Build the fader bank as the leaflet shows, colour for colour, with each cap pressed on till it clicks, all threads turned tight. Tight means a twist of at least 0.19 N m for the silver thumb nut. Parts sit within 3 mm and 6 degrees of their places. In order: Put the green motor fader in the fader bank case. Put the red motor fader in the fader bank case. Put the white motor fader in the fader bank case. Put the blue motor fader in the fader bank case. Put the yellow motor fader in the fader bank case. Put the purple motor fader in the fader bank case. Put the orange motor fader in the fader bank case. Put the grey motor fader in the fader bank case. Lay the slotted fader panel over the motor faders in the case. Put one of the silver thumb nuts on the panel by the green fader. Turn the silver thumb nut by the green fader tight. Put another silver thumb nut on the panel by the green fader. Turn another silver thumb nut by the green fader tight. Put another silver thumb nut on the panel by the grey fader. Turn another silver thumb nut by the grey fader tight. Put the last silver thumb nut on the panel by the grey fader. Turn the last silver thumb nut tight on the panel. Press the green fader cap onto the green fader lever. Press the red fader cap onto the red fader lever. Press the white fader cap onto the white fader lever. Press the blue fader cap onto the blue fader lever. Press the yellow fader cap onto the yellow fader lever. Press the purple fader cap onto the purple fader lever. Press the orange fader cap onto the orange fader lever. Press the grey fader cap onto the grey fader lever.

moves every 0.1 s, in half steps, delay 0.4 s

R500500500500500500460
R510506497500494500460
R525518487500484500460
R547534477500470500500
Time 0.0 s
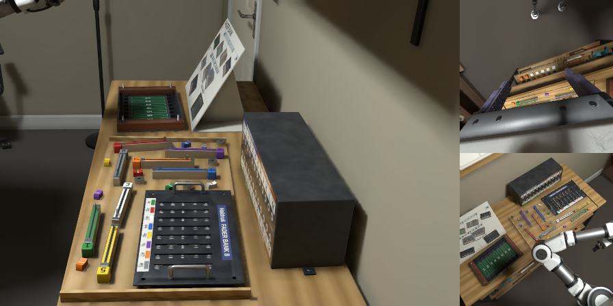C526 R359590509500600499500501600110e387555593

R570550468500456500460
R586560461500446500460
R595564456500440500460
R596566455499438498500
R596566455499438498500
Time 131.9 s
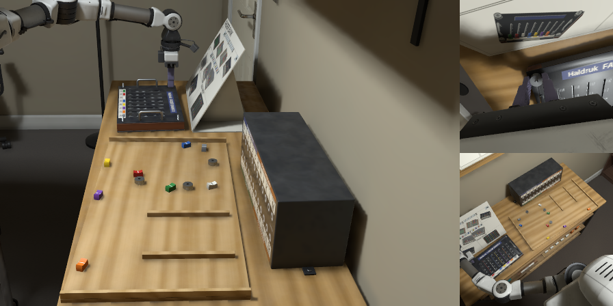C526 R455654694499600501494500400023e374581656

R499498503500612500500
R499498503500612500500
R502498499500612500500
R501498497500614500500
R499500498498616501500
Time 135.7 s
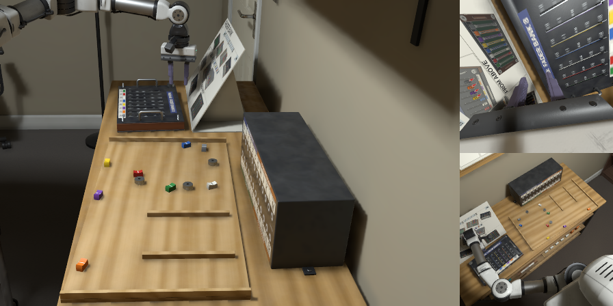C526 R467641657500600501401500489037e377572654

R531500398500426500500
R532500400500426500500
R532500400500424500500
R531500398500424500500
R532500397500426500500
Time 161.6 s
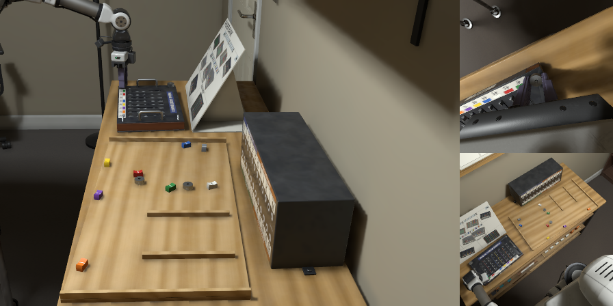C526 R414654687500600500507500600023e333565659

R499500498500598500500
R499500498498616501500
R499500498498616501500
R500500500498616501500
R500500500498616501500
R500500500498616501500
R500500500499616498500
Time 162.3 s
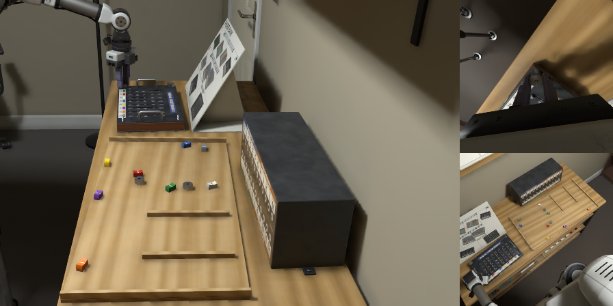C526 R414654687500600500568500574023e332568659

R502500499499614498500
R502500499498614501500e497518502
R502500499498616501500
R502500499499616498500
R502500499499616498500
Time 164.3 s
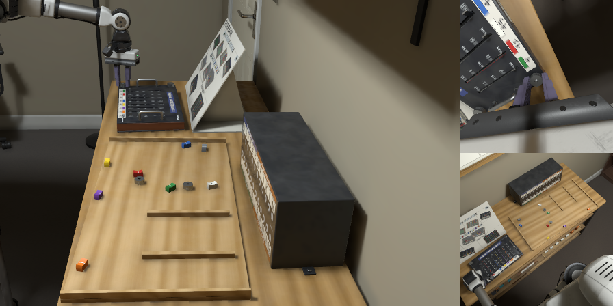C526 R414654687500600501407500538023e328580661

R499500498500392500500e500500500
R500502500500384500500
R498502501500384500500
R500500500500386500500
R500500500500386500500
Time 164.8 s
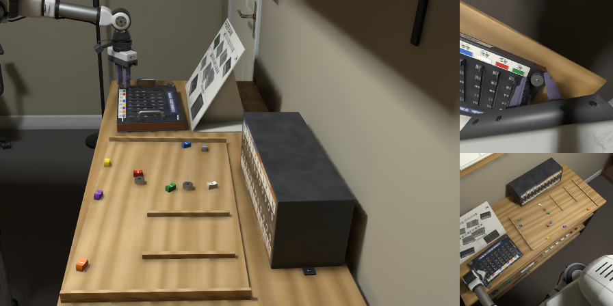C526 R414653687500600500415500553031e328580661

R500498500501384502500
R500498500501384502500
R500500500502386499500e500496500
R500502500502386499500
R500500500500384500500
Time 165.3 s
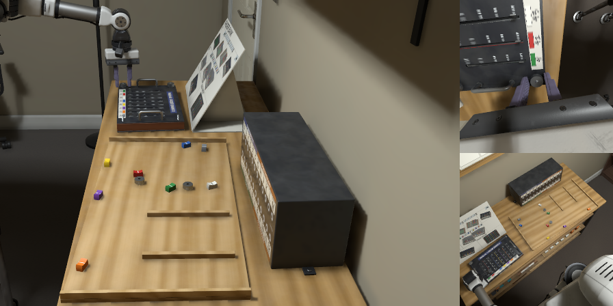C526 R414654687500600500414500449031e329578661

R500500500500384500500
R500500500502386499500
R500500500501386502500
R500500500501386502500
R500500500502384499500
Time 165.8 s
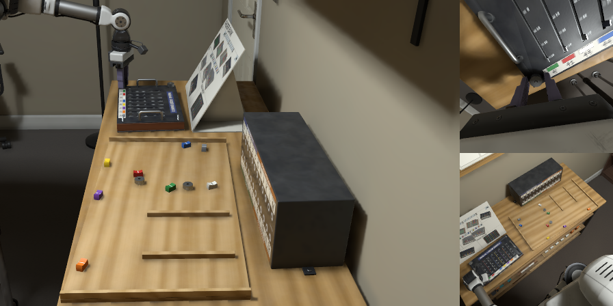C526 R414654687500600500506500400031e329576660

R500498500502384499500e499492498
R500498500500386500500
R500500500500386500500
R500500500500384500500
R500500500500384500500
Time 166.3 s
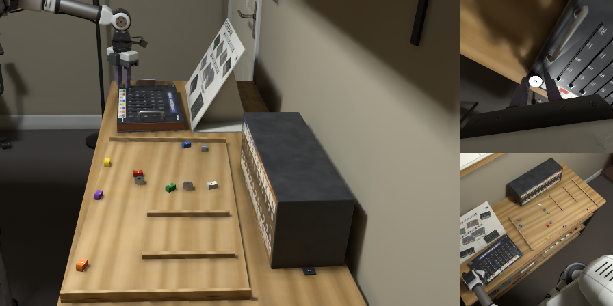C526 R414654687500600500591500459031e330573660

R500500500501386502500
R500500500501386502469
R500500500500384500500e503488498
R500500500500400500500
R499500498500480500500
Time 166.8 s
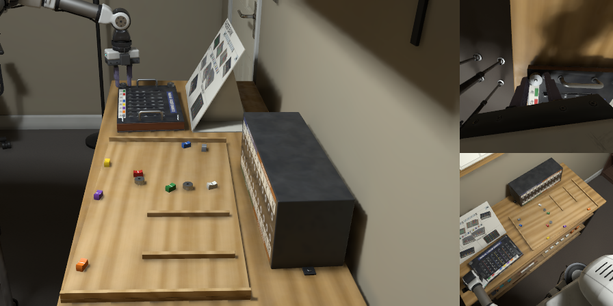C526 R414654687500600500579500562031e332569659

R499500498500566500500
R499500498500606500500
R499500498500614500500
R500500500500612500500
R500500500498612501500
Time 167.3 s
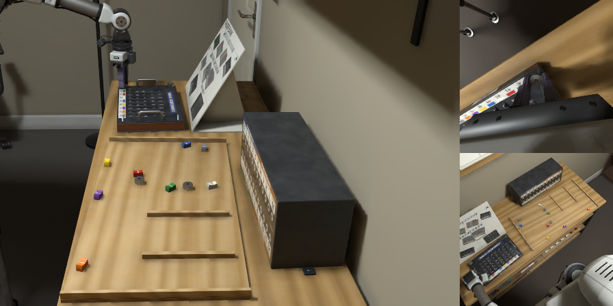C526 R414654687500600500530500595023e332567659

R500500500498612501500
R500500500500612500500
R500500500500612500500
R503500501498612501500
R503500501498612501500
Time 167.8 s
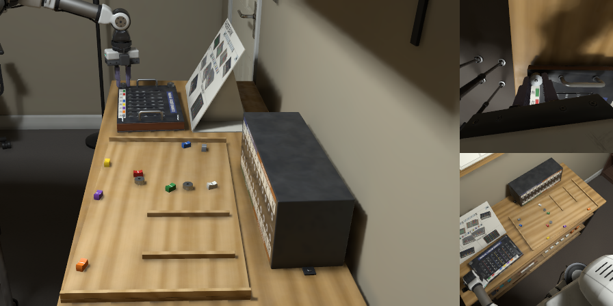C526 R414654687500600500598500520023e331571660

R503500501499612498500
R503500501499612498500
R504500500499612498500e497518502
R503500498497610499500
R503500498497612499500
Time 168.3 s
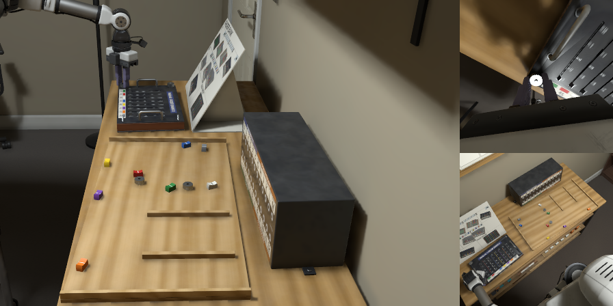C526 R414654687499600500566501425023e330574660

R503500498497612499500
R503500498497612499500
R503500498497612499500
R502500496497612499500
R502500496497612499500
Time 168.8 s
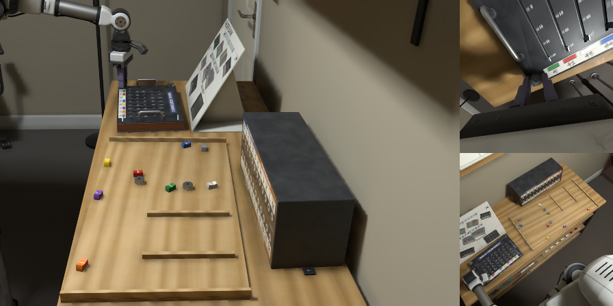C526 R413654687499600501467501406023e329578661

R502498496497612499500
R502498496498612501500
R501498495498614501500
R501498495498614501500
R501498497498606501500
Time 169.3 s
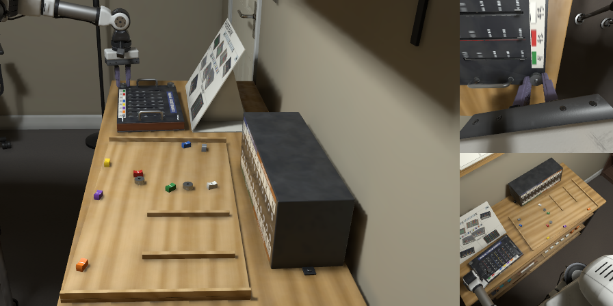C526 R414654687500600501402500482023e328580661

R502500499498566501500
R502500499500524500500
hold
hold
R502500499500520500500
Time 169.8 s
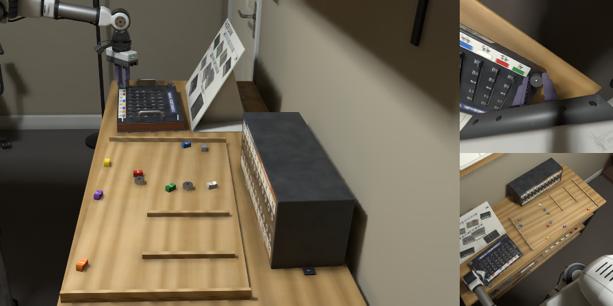C526 R414654687499600500430499572024e328581661

R502500499500536500500
R502500499500526500500
hold
hold
R502500499499502498510
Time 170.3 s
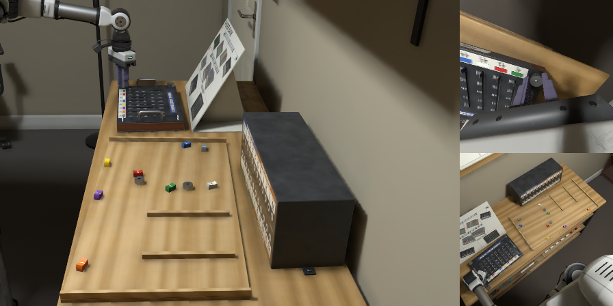C526 R414654687500600501441499580024e328581661

R502500499499502498509
hold
hold
R500496500
R500478500
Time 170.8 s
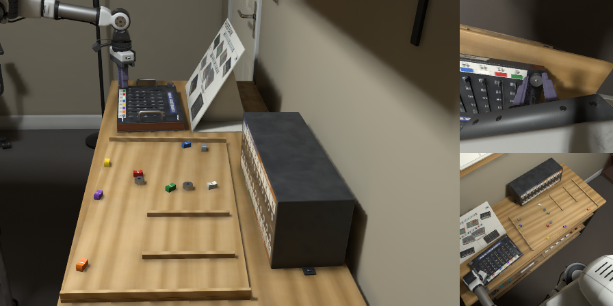C526 R414654687500600500447500585024e328581661

R501458495500498500500
R510444473500488500500
R522444447501476502504
R536464419499462503500
R544488397498452501500e529488502
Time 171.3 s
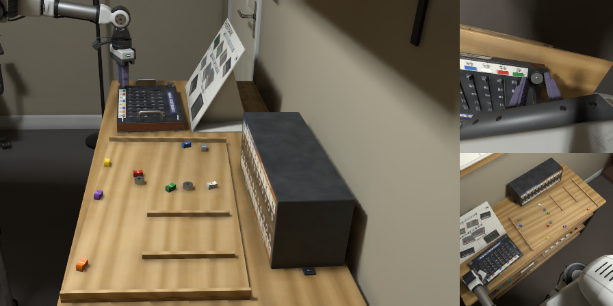C526 R414649686500600500447500585032e328579660

R548500388500448500500e534496503
R546500389500448500500e545488501
R546500389500448500500e551484500
R548500388500448500500
R549500390500448500500
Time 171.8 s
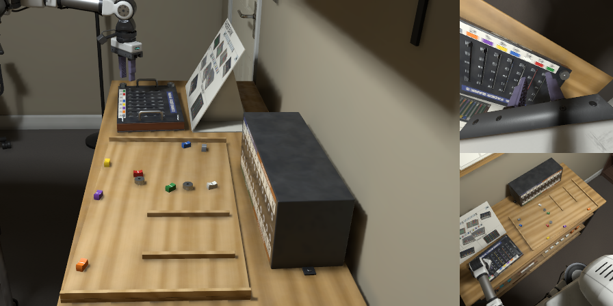C526 R424641664500600500420499560036e334573660

R547500391499448498500
R546500389499448498500
R546500389500448500500
R548502388500448500500
R548502388499448498500
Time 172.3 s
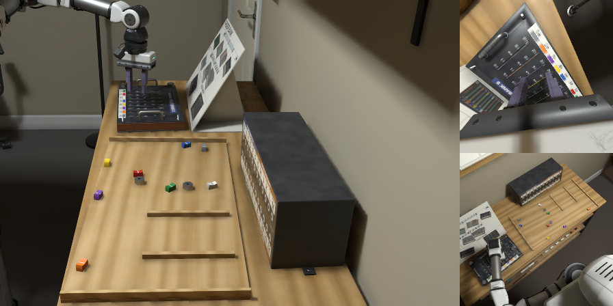C526 R437641633500600500401500515036e351568660

R546500389499448498500
R547498391500448500500
R549500390500448500500
R548500388500448500500
R546500389499448498500
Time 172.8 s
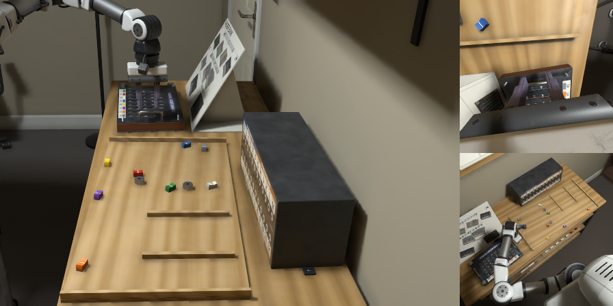C526 R449641602500600500406500467036e376565652

R548500388501450497500
R549500390502450499500
R546500389500448500500
R546500389499448498500
R548500388499448498500
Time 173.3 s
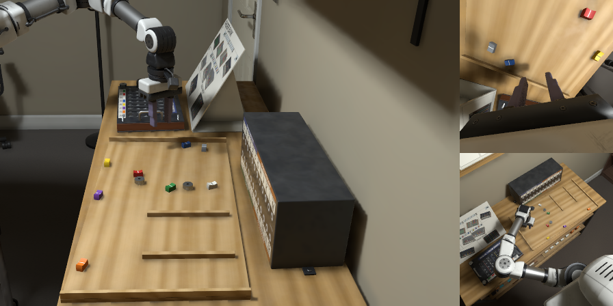C526 R463641572500600500432500427036e401564636

R548500388499448498500
R545502392501450497500
R538514408501458497500
R530530429500466500500
R519540461500480500500
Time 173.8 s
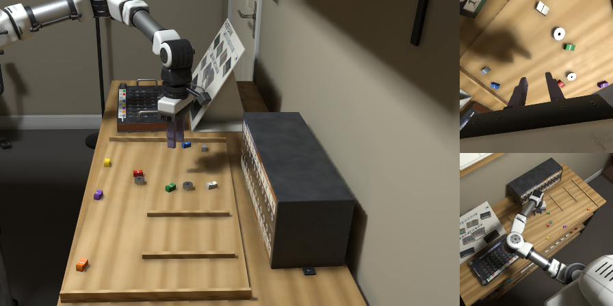C526 R476641541499600500475500403036e420565611

R507542489
R501526502
hold
hold
R500500500
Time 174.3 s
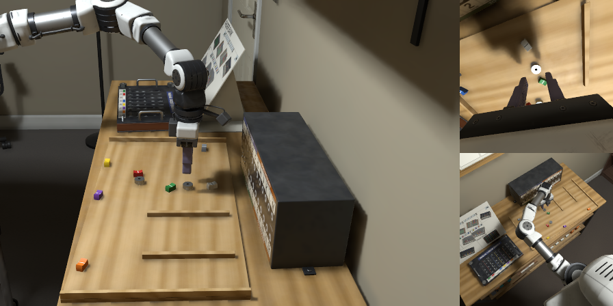C526 R482649525499600501501501400036e428571594

R500502500
R500512500
R502524499
R502532499
R500534500
R500530500499500498500
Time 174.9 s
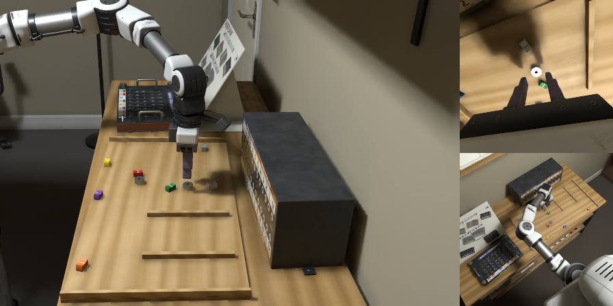C526 R482651526500600500500500400036e428572595

R500524500
R500514500
hold
R500500500
R500500500500500500463
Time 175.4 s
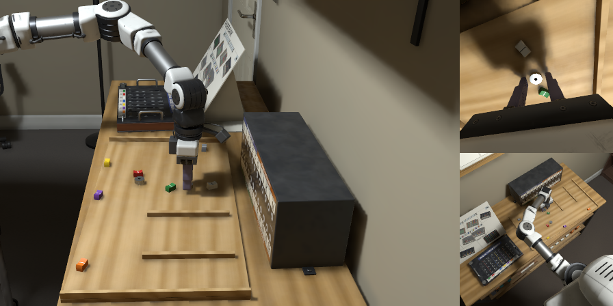C526 R482659525500600500500500400036e428576594

hold
hold
hold
hold
hold
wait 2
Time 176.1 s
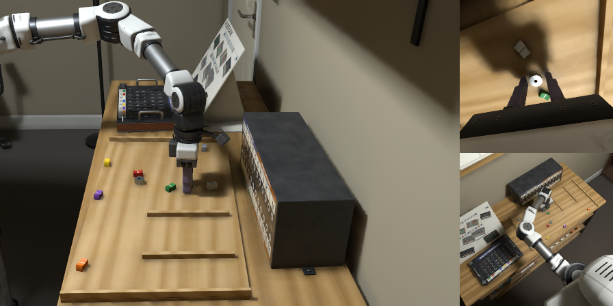C526 R482660525500600500500500400025e429577594

R500476500
R499450503
R494418510500494500500
R485404523500484500500
R464430556501460502500
R443468589499436503500
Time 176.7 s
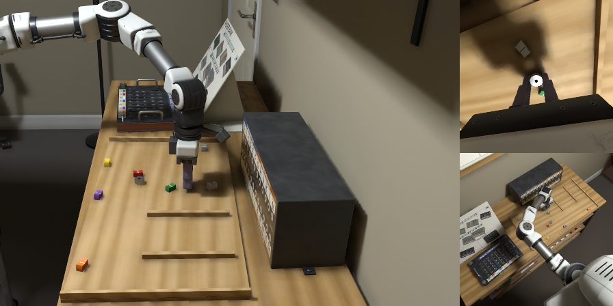C526 R482655525500600500500500400023e428574595

R433492607498424501500
R430500609501422502500e435480603
R430502609501422502500e432496601
R431502608501422502500e424506600
R431500608501422502500e416506594
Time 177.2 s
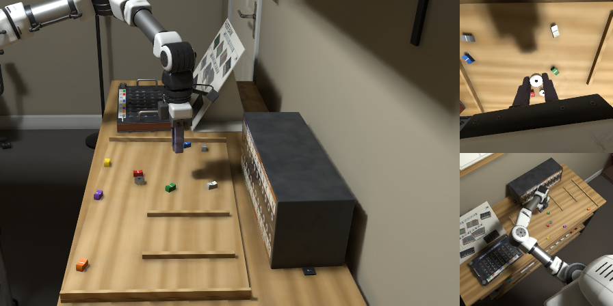C526 R471640543501600499543499410023e417559613

R430502609501422502500e406500585
R431502608500422500500e398512583
R431500608500420500500e392506573
R431502608501420502500
R433500607501424502500
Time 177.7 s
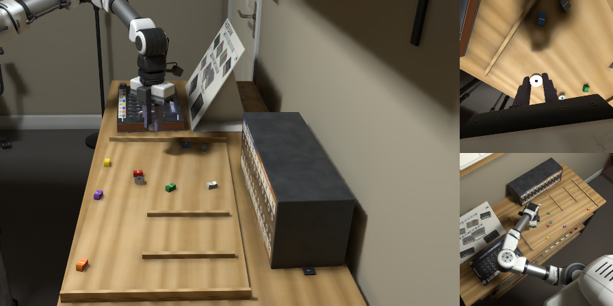C526 R452640573500600500592500462023e395559639

R436500600500428500500
R442500590500434500500e396502529
R456500568501452502500e422524525
R473500544501470502500e451522515
R487502522501484502500e478506506
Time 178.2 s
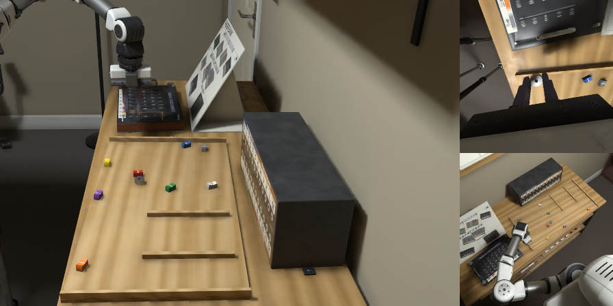C526 R434640601501600500594499533023e364556654

hold
hold
hold
R498514501
R498530501
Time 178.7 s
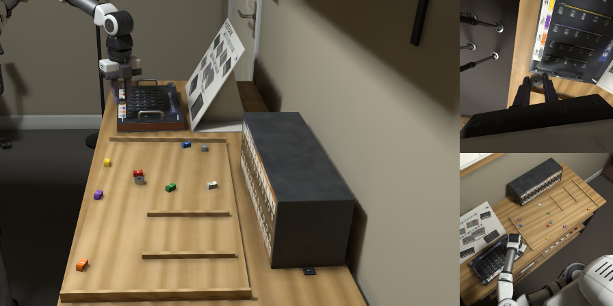C526 R427640612500600500582500557023e352559657

R498538501
R500536500
R500526500
R501516497
R501510497
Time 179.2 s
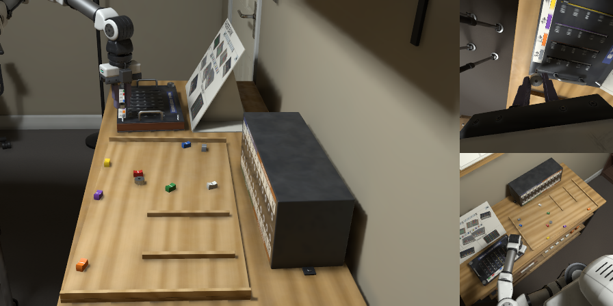C526 R427646612500600500582500557023e353562658

R501508497
R499510498
R500510500
R501506502
hold
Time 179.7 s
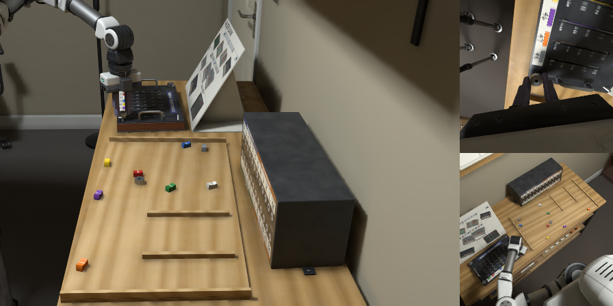C526 R427650612500600500582500557023e354564658

R500500500
hold
R500502500
R500506500
R502512499500508500500
R502508499500548500500
R502506499497592499500
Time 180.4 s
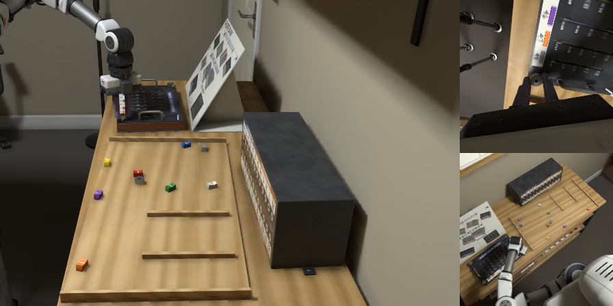C526 R427652612500600500582500557023e355565658

R502506499498612501500
R502506499500616500500
R502506499498618501500
R502506499498618501500
R502506499497616499500e498520504
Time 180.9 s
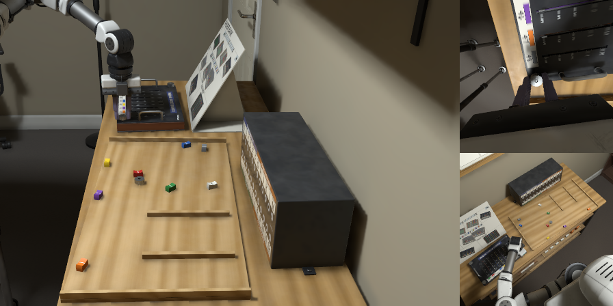C526 R427653612500600500600500504023e355566659

R502506499497616499500
R502506499497618499500
R502506499499618498500
R502506499499616498500
R502506499498616501500
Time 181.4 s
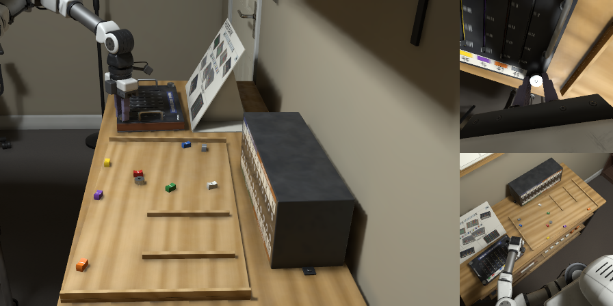C526 R427653612500600500550500413023e354569659

R502506499498618501500
R502506499498618501500
R502506499498616501500
R502506499498616501500
R502506499498616501500e498516504
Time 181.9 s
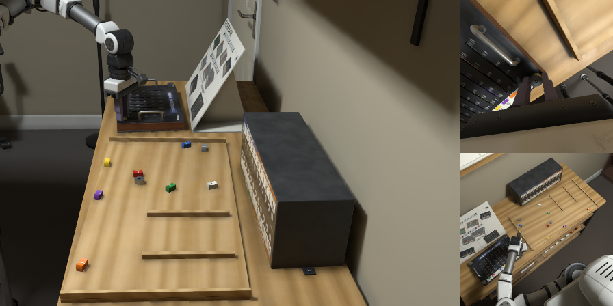C526 R427653612500600501445500416023e354570660

R502506499498618501500
R502506499498618501500
R502506499498616501500
R502506499498616501500
R502506499498618501500
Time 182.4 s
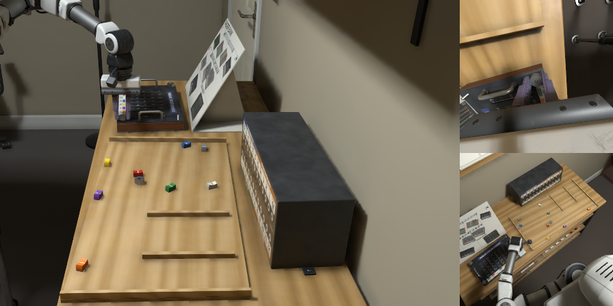C526 R427653612500600501400500510023e354572660

R502506499498618501500
R502506499498616501510
R502506499498616501507
R502504499499602498500
R502504499499520498500
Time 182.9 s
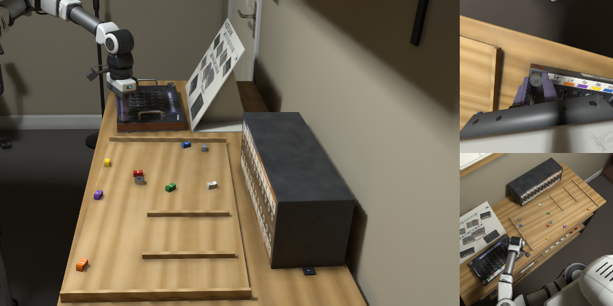C526 R427653612500600500463500593023e354573660

R500500500500432500500e498506501
R500500500500392500500
R500500500500386500500
R500500500500386500500
R500502500500384500500
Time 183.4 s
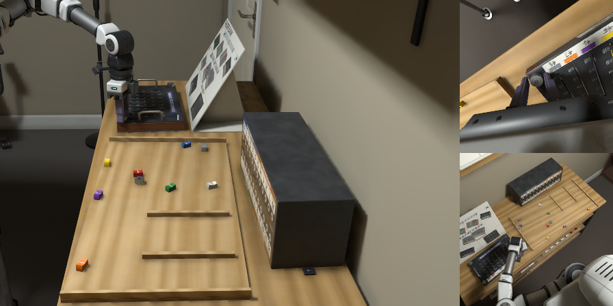C526 R427654612500600500501500600030e354574660

R500502500501384502500
R500502500501386502500e503502501
R500502500502386499500
R500502500502384499500
R500500500500384500500
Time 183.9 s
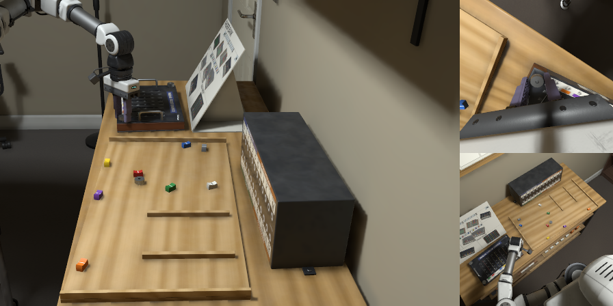C526 R427654612500600500412500547030e354572660

R500500500500386500500
R498500501500386500500
R500500500500384500500
R500500500502384499500e500500500
R500500500502386499500
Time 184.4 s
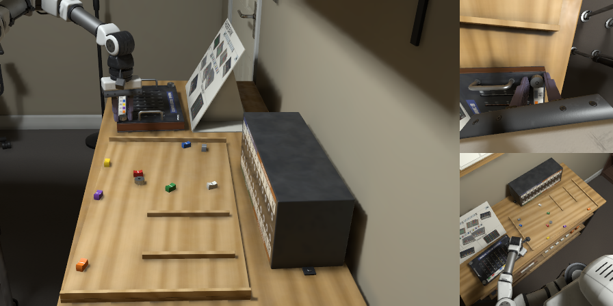C526 R427654612500600500417500444030e354572660

R500500500500386500500
R500500500500384500500
R500500500500384500500
R500500500500386500500
R500500500500386500500
